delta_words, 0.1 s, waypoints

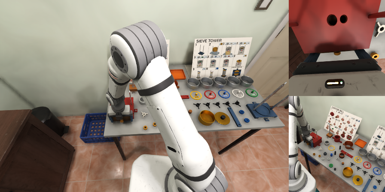R -134 700 386, 0 100 0, 100 0 5, 105. Base. Camera 731, 0 78 63, 100 0 0

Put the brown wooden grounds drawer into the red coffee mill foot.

R away 6 tipaway 0 close 10 B500500500
